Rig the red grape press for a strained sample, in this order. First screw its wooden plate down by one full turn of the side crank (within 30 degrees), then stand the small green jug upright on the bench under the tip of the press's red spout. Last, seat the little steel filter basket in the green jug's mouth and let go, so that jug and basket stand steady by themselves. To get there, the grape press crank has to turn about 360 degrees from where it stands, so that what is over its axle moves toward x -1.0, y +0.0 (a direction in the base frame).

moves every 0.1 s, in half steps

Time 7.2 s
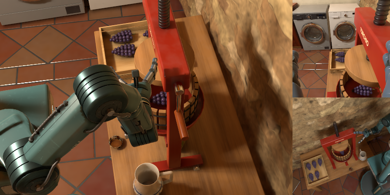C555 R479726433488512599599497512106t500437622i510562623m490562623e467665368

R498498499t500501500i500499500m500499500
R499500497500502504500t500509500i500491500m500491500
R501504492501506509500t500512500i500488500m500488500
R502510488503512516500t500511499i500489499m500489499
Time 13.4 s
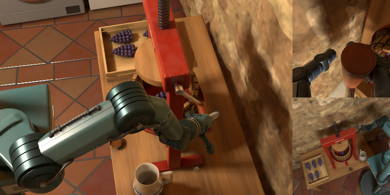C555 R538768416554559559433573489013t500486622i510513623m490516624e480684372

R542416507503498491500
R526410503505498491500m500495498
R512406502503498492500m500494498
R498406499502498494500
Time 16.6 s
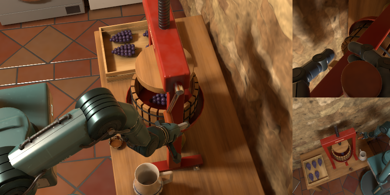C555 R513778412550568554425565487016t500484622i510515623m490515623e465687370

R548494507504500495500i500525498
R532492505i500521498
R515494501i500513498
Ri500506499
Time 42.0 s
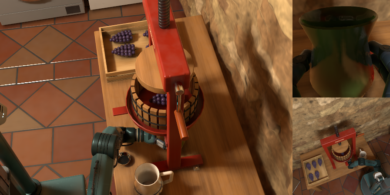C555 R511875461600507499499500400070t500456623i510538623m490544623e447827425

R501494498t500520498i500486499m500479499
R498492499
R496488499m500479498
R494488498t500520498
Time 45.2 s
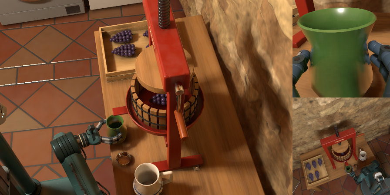C555 R449875471591507541541500409077t500452622i510541624m490546623e413822421

Rt500490500i500516500m500511500
Rm500508500
Rt500498500m500503500
hold
hold
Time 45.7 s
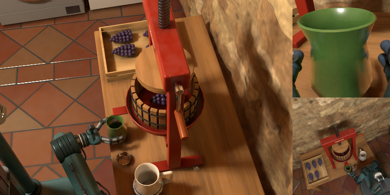C555 R449875471591507541541500409098t500444623i510556624m490556623e413822421

hold
hold
R486498491
R470496483
R456496475
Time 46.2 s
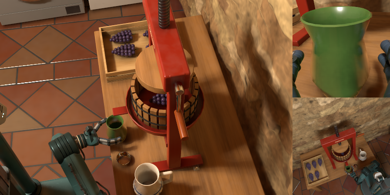C555 R446875469591507541542500409098t500443623i510556624m490556623e411821420

R445496469499498504500t500504500i500497500m500496500
R450494462495498507500t500511500i500489500m500489500
R464494459492498510500t500505501i500498501m500496501e485470477
R489496462489496513500t500500499i500499500m500498500e502460477
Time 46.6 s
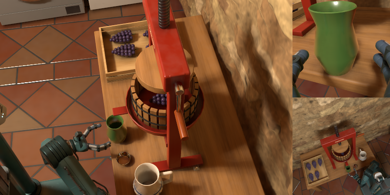C555 R436874461589513543543499410084t500451623i510549624m490549623e406817415

R510498467487496517500t500499499i500497499m500496499e520456475
R523496468484496520500t500501499i500498499m500496499e535452468
R525496467480494525500t500503500i500497499m500496500e548450456
R518496468478492526500t500504500i500497500e554454447
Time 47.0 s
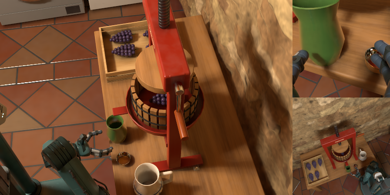C555 R440874454584532544548495413082t500450622i510548623m490546623e413807407

R512498473478492526500t500506501i500495501m500494501
R512498474477492528500t500502500i500498500m500499500
R514496473477492528500t500503500i500496500m500496500
R513494464480492525500t500511500i500491500m500492500
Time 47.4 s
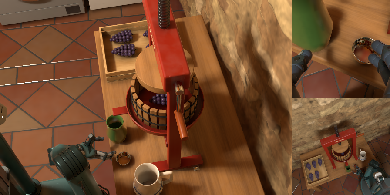C555 R442874449574553542555491417075t500454623i510544624m490543623e425800395

R513494454483494522500t500499500i500501500m500502500
R515498452485494518500t500497500
R519504460489496513500e525496443
R522512476493498508500e507500464
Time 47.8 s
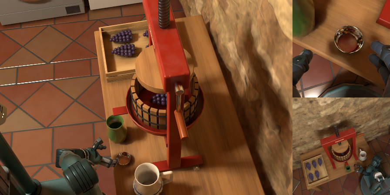C555 R445874440562568539560489421073t500456623i510543624m490543624e434797381

R520516492e496502488
R513510500499500502500e494502500
hold
hold
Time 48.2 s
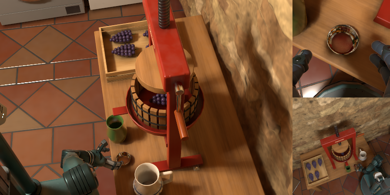C555 R448876438560571537561489422075t500454623i510545624m490544623e433797379

hold
R508512501
R517522506t500504500i500497500m500497500
R523528508t500505500i500499500m500498500
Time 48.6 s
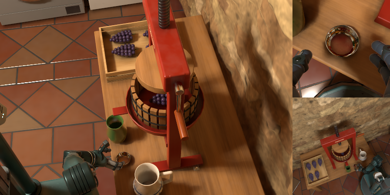C555 R450879439560571537561489422075t500455622i510544623m490544623e433798381

R524528509t500509500i500496500m500495500
R522526510t500499500i500500499m500499500e493512519
R518522509t500503500i500496500m500496500
R516518508t500498500i500499500m500500499
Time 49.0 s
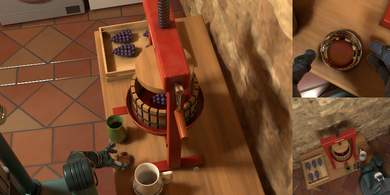C555 R455885441560571537561489421067t500459623i510542623m490541623e431800386

R514514507t500502500i500496500m500496500
R509508503t500498500i500499500m500501500
R502502501i500501500
Ri500501500
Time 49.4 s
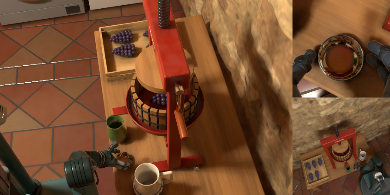C555 R457887443560571537561489422067t500459623i510540623m490540623e432801388

Rt500503500i500496500m500496500
Rt500512500i500488500m500489500
Rt500503500i500498500m500497500
Ri500498500m500498500
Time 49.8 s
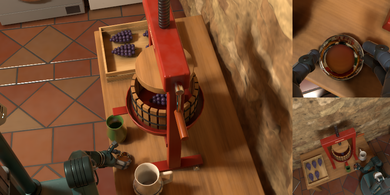C555 R457887443560571537561489422053t500466623i510533623m490533623e431801388

Rt500504500i500495500m500495500
Rt500503500i500495500m500495500
Rt500504500i500495500m500495500
Ri500499500m500498500
Rt500507498i500496499m500495499
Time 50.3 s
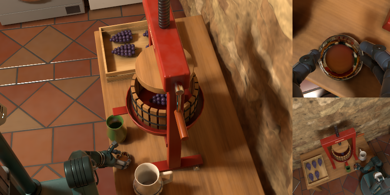C555 R457887443560571537561489422050t500466623i510530623m490531623e431801388

Rt500511498i500493499m500492499
Rt500512498i500493499m500490499
R501492498t500512498i500493499m500487498
R501484498i500494499m500485498
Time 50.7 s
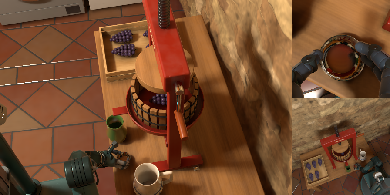C555 R457887443560571537561489422043t500470622i510523622m490533624e432801388

R499478497t500509498i500497499m500487498
R498478499t500506499i500501500m500489498
R500486500t500504500i500504501m500491499
Rt500503500i500505501m500492499
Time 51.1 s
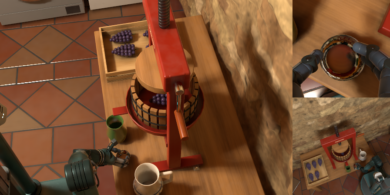C555 R457883443560571537561490422043t500469622i510522622m490533623e433799385

Rt500503500m500493499
Rm500492499
R499496497t500507499i500499500m500489499
R499482497t500509498i500497499m500488498
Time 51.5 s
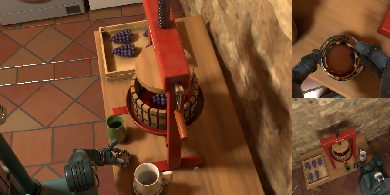C555 R457882443560571537561489422045t500469622i510524622m490532623e433799385

R497464501t500510498i500496499m500488498
R496444505500502500500i500498500m500489499
R494430511500504500500t500507499m500490499
R486418520500506500500t500505500i500502501m500491499
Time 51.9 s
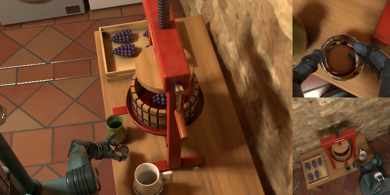C555 R456871444560571537560490421043t500470622i510522622m490532624e435798378

R481410529500508500500t500504500i500503501m500492499
R482416538500508500500t500503500
R485430548501508498500i500503500m500493499
R485452563501508498500i500501500
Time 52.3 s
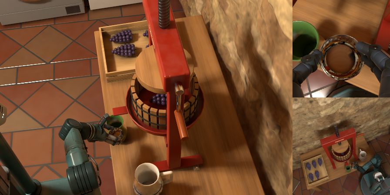C555 R452852454562571532555490417046t500468623i510525623m490532623e435797381

R487474576501506498500t500505499m500491499
R489492577501504498500t500507499i500498500m500489499
R493504566501504498500t500508498i500497499m500489498
R496512545
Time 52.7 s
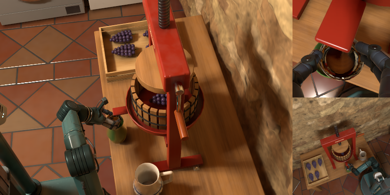C555 R450851470564571529552489415044t500469622i510523622m490532623e432800398

R497516526503502499500t500507499m500491499
R498510512t500506499i500501500
Rt500505500
Rm500492499
Rm500491499
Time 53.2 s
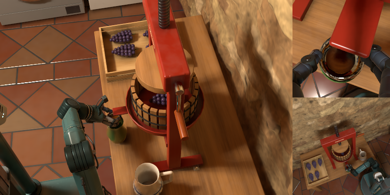C555 R450853472564571530551489415045t500469622i510523622m490532623e430801402

R501500498t500507499m500490498
R501508498
R499518497
R499518497t500506499m500491499
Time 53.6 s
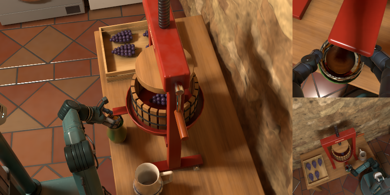C555 R450856472564571530551489415044t500469622i510524622m490532623e430801402

R501516498
R501514498
R499512497
hold
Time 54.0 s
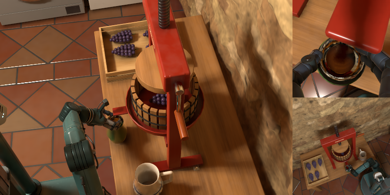C555 R450859472564571530551489415044t500469622i510524622m490532623e430802403

Rt500504499m500493499
Rt500501500m500498500
Rt500499500i500501500m500501500
Rt500498500i500502500m500502500
Rt500497500i500504500m500503500
Rt500496500i500505500m500504500
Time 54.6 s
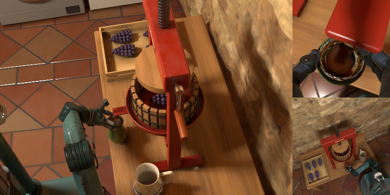C555 R450859472564571530551489415049t500466622i510525622m490534623e430802403

Rt500489500i500517501m500511500
Rt500489500i500517501
Ri500514501
Ri500507500
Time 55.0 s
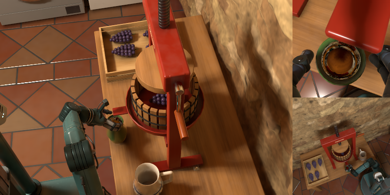C555 R450859472564571530551489415072t500456623i510541623m490544623e430802403

hold
hold
hold
hold
R489484494t500498500i500503500m500502500
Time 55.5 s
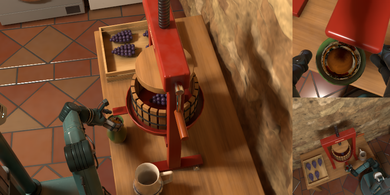C555 R450859472564571530551489415076t500454622i510544623m490545623e430802403

R474470488t500496500i500504500m500504500
R456462480t500493500i500507500m500507500
R444460473
R440464471
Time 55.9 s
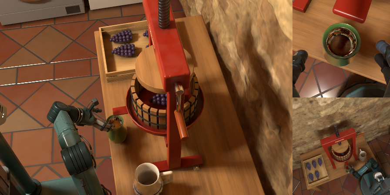C555 R441851468564571530551490415087t500449623i510550623m490551623e429800400

R442470472
R453478478
R468484484
R484492492
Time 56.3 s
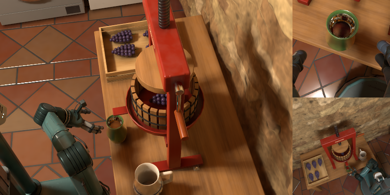C555 R431846464564571530551490415090t500447622i510551623m490552623e427799399

hold
hold
R501498498
hold
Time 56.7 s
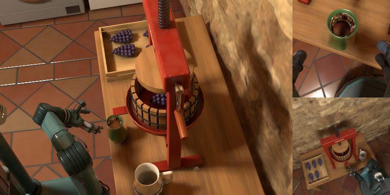C555 R431846464564571530551489415090t500447622i510551623m490552623e426799399

hold
hold
hold
hold
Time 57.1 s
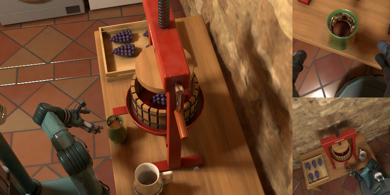C555 R431846464564571530551489415090t500447622i510551623m490552623e426799399

done
